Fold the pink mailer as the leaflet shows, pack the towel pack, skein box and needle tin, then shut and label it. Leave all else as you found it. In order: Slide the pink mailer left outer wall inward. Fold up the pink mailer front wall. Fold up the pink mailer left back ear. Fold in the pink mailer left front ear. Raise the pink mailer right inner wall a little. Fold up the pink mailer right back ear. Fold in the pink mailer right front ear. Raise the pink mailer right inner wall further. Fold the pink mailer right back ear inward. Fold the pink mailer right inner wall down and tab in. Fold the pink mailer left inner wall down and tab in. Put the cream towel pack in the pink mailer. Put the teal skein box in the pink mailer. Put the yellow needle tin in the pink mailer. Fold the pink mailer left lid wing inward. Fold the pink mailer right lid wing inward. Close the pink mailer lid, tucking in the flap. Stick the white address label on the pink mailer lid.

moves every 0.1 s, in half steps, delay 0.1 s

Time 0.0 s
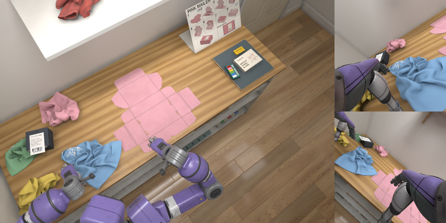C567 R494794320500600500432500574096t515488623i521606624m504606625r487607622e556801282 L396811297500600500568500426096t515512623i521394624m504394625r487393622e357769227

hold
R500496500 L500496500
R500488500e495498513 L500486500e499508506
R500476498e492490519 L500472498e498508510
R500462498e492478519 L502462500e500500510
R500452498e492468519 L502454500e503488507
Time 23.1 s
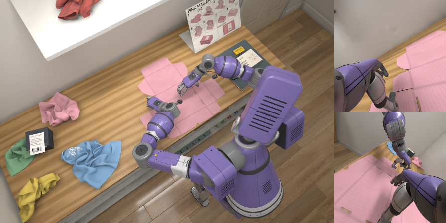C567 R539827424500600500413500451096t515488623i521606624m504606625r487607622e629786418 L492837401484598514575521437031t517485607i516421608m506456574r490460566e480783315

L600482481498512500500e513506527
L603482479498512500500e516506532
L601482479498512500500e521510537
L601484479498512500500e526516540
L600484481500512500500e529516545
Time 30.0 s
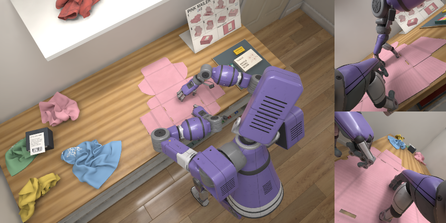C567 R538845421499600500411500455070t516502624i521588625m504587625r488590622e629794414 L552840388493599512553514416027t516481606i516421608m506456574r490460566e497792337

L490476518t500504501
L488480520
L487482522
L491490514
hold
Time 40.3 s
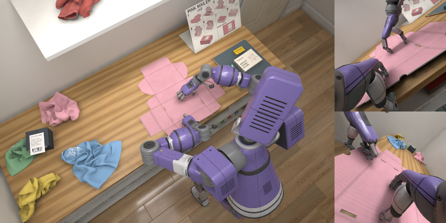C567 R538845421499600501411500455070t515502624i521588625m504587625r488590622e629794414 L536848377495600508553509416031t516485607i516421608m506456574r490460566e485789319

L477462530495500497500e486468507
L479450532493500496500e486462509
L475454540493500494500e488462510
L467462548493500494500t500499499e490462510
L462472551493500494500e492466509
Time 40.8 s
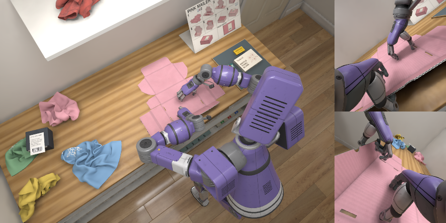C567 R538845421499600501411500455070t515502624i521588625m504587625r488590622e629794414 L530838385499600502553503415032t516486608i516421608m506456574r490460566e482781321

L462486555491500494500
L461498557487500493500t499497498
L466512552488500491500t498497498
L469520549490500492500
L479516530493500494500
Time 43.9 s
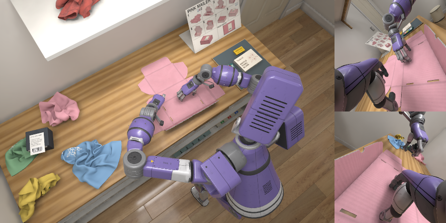C567 R538845421499600501411500455070t516502624i521588625m504587625r488590622e629794414 L492828399492596527446518418030t515484607i516421608m506456574r490460566e471758301

L467564532499552514500
L466572534501556515500
L466570536501556515500
L476548526502538511500
L489522514
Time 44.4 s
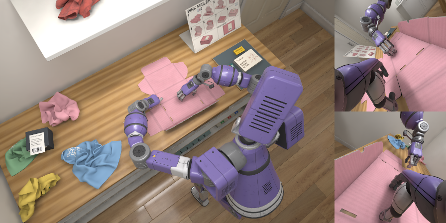C567 R538845421499600501411500455070t516502624i521588625m504587625r488590622e629794414 L485843407494595530415511449030t515484607i516421608m506456575r490460566e478777315

hold
hold
hold
hold
L497504503
hold
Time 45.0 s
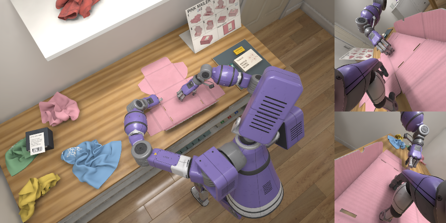C567 R538845421499600501411500455070t516502624i521588625m504587625r488590622e629794414 L484843407493595531414510450030t515484607i516421608m506456574r490460566e478777315

L497504503
hold
hold
L501522506
L501538506
L501536506
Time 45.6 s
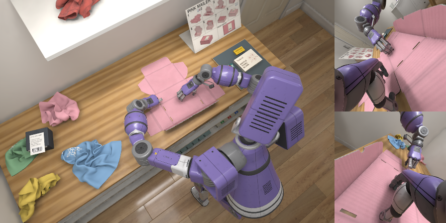C567 R538845421499600501411500455070t516502624i521588625m504587625r488590622e629794414 L484847408493595531414510450030t515484607i516421608m506456575r490460566e479779317

L499520504
hold
hold
Lt501500500
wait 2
L503504505
L507504508t502501500
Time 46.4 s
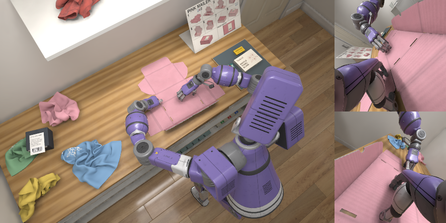C567 R538845421499600501411500455070t516502624i521588625m504587625r488590622e629794414 L484849408493595531414510450030t515484607i516421608m506456574r490460566e480780317

L509504508
L509504508
Lt501500500
Lt501499500
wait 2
Lt500498499
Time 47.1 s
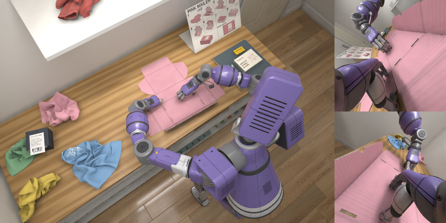C567 R538845421499600501411500455070t516502624i521588625m504587625r488590622e629794414 L485849409493595531414510449032t516486607i516421608m506456574r490460566e480780318

Lt500497499
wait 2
L505502505t500497499
L505500505
L507494506t500497499
L507490506
L509484506
L509480508
L512476509t500496498
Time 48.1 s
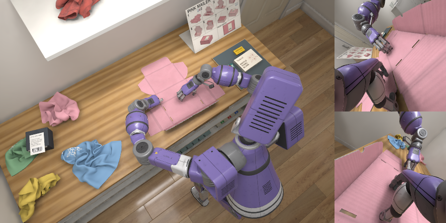C567 R538845421499600501411500455070t516502624i521588625m504587625r488590622e629794414 L485846409493595531414510449031t516485608i516421608m506456574r490460566e479779317

L514474509
L516474512
L519476514
L521478515
L525480516
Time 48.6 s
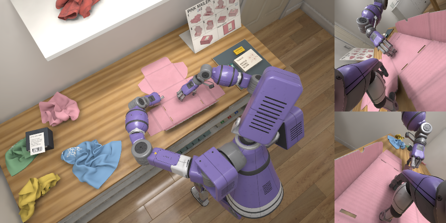C567 R538845421499600501411500455070t516502624i521588625m504587625r488590622e629794414 L487839410493595531414510449030t516484607i516421608m506456574r490460566e478775317

L525486516
L525488518t500498499
L519496514
hold
hold
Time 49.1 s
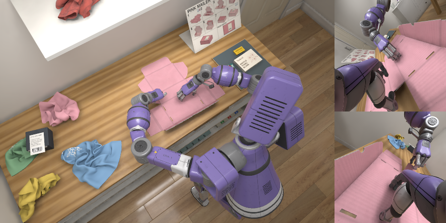C567 R538845421499600501411500455070t515502624i521588625m504587625r488590622e629794414 L491834412493595530414509449029t515483606i516421608m506456574r490460566e478773318

Lt501500500
L503510507500502498500t501501500
L488506508501504494500e504504509
L470504508502506490500t501501500
L456524497507506487500t500501500
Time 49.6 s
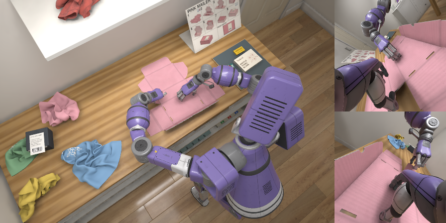C567 R538845421499600501411500455070t515502624i521589625m504587625r488590622e629794414 L489835413496595531413512452029t516483607i516421608m506456574r490460566e478774319

L455550482509506486500
L467572483
L489572496503502497500
L517544514
L532512523
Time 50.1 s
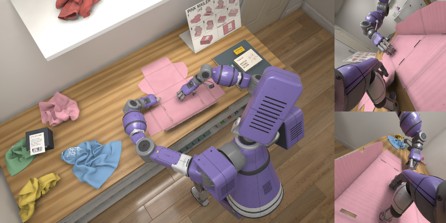C567 R538845421499600501411500455070t516502624i521588625m504587625r488590622e629794414 L484848411504593535413521455030t516484607i516421608m506456574r490460566e483784322

L532480523497498505500e493476505
L528464520494496509500
L528456522491494512500
L535460526488494516500t499501500
L542468532488494518500
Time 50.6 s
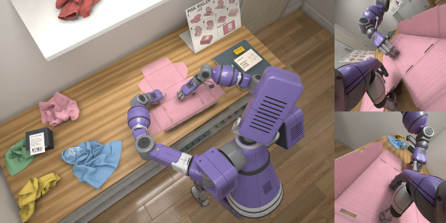C567 R538845421499600501411500455070t516502624i521588625m504587625r488590622e629794414 L492840416494595530413510451030t516484607i516421608m506456574r490460566e481776323

L548480535490494518500
L552494536490494516500
L554506536491494514500e524468552
L552520536491494514500
L548532535491496514500
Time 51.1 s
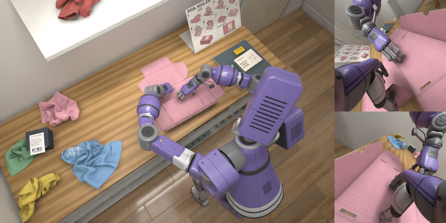C567 R538845421499600501411500455070t516502624i521588625m504587625r488590622e629794414 L505839424479595521416493446031t516485607i516421608m506456574r490460566e485767335

L539546527491496514500t500499500
L532550523493496513500
L519536514
hold
hold
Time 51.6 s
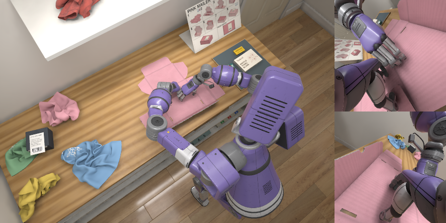C567 R538845421499600501411500455070t515503624i521589625m504588625r488589622e629794414 L511847428471594516418484445030t515484607i516421608m506456575r490460566e493769343

hold
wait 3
L498500500
L484472490503502495500
L467442481507506487500t501501500
L447430470512506484500e448482438
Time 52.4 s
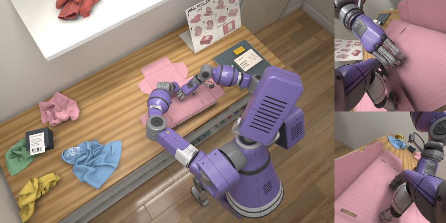C567 R538845421499600501411500455070t516503624i521589625m504588625r488589622e629794414 L510843427474595517417487445030t515484607i516421608m506456574r490460566e488768339

L440440467510506484500e454488437
L447440472507504487500e464486447
L462436476504502489500e471480455
L480442459501494484500t499500500
L492454433499486475500
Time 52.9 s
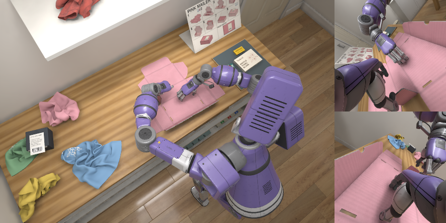C567 R538845421499600501411500455070t516502624i521588625m504587625r488590622e629794414 L499826419486596525415501448031t516485607i516421608m506456574r490460566e479763324

L497462420500482471500
L498468424500482473500
L498480451498488481500
hold
L502502502
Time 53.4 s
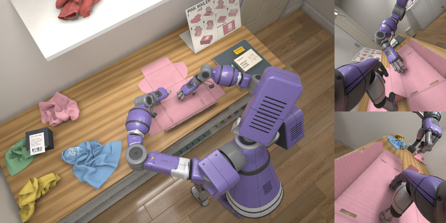C567 R538845421499600501411500455070t515502624i521588625m504587625r488590622e629794414 L499817402502597524424517437031t516485607i516421608m506456574r490460566e473762306

hold
hold
Lt501501504i499497506m500500504r500500501
Lt504508512i500489514m499499520r500502513
Lt499517516i502479516m498472544r499493537
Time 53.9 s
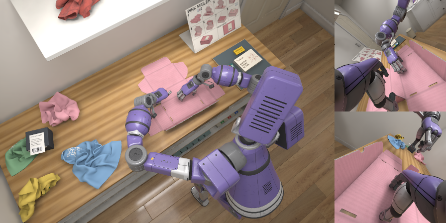C567 R538845421499600501411500455070t516502624i521588625m504587625r488590622e629794414 L499817403502597524424517437035t517487612i515417615m506457581r490461569e473762307

Lt497523512i504478510m498446545r497456553
Lt499518505i505487503m499447529r498439542
Lt500511499i504495500m500465507r499447518
Lt500504499i502499500m500482500r500475501
Lr500486498
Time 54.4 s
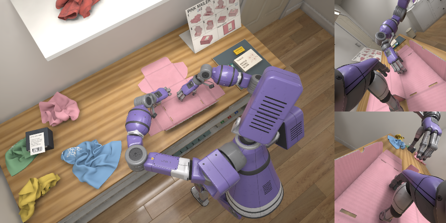C567 R538845421499600501411500455070t516502624i521588625m504587625r488590622e629794414 L499818403502597524424517437096t516512623i521394624m504399626r488401623e473762307

hold
L501504496500498498500t500498501i500502501m500502500r500498499
L512508466504484493500t500494502i500503501e492494451
L525512434507468485500t500488503i500506502m500504500r500506500e489490410
L533514413508460481500t500497501i500503501m500503500r500502500e493490390
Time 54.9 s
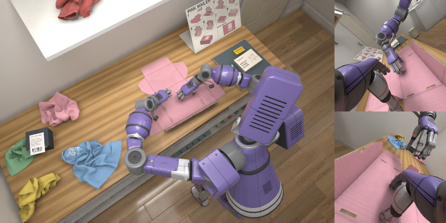C567 R538845421499600501411500455070t516502624i521588625m504587625r488590622e629794414 L501819396504596527432522430094t515506625i521397625m504397626r488397622e471761297

L535514411509460479500t500497500i500505500m500504500r500504500e500486394
L531512421508464481500t500500499i500502500m500504500r500504500
L528510435508470483500i500501499m500504499r500504500
L527510442507474485500t500498499i500500498m500504499r500504500e516522424
L526510444505476485500t500497500i500503498m500505500r500504500e522536419
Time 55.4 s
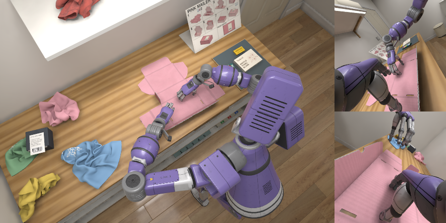C567 R538845421499600501411500455070t516502624i521588625m504587625r488590622e629794414 L510821376509593536460536416084t515503625i521404627m504403625r488403622e473760273

L524512446505476487500i500499499m500501500r500502500
L521510449505476487500t500488501i500499501m500506501r500503500
L513506466504482491500t500498500i500502500m500504501
L505504487t500498499i500503499m500505500r500504500
Lt500502499i500503499m500500499r500502500
